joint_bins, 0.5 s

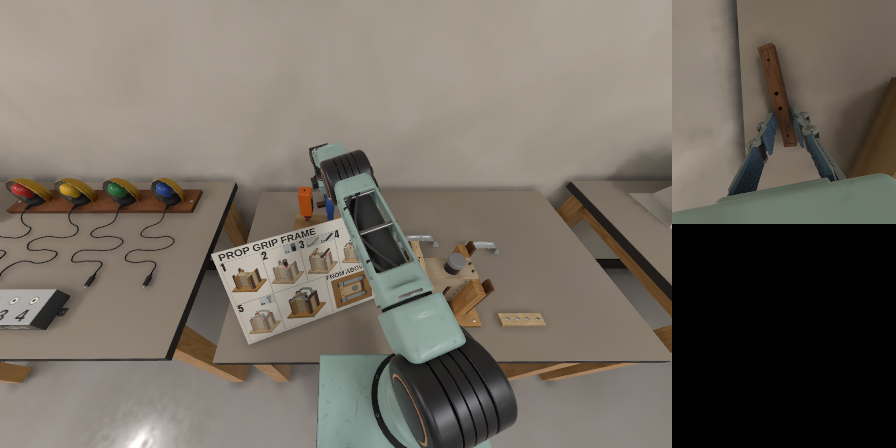R joints -19 76 -9 46 2 45 89, 744 168 769, 24 -5 -97, -93 -31 -21, 29. Torso joints 370. Base. Head 0 50. Camera -3 135 1502, 64 0 -77, 0 -100 0

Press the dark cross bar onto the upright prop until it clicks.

128 129 128 126 128 130 128 1 128 128 128 128 128 128
